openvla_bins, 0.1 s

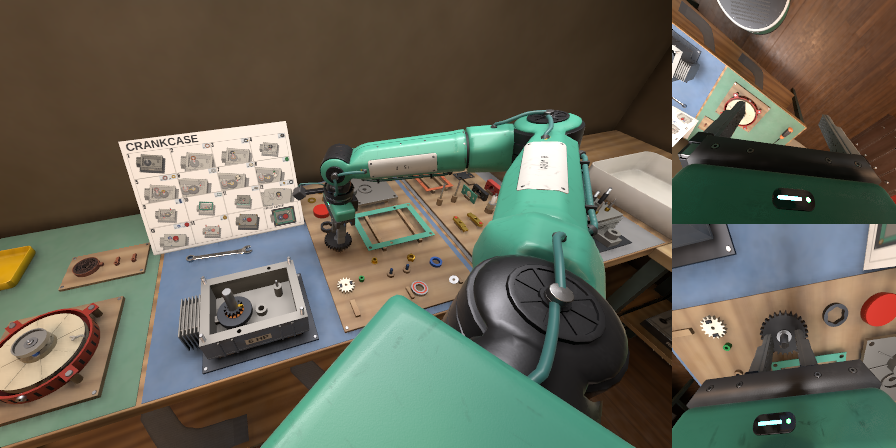R 6 26 770, 0 73 68, -30 -65 70, 32. L -518 158 78, 0 74 67, -66 51 -56, 110. Base. Head -49 42. Camera 598, 0 -74 -68

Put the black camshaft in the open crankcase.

129 128 128 128 128 128 0 128 128 128 128 128 128 255 128 128 128 128 128
